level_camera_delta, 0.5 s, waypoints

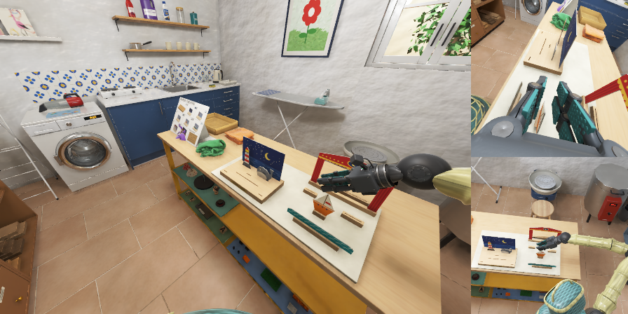R 327 388 429, -52 65 55, 73 0 69, 22. Base. Camera 574, 0 54 84, 100 0 0

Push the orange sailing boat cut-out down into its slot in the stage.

R507512500500500500500 B500500500
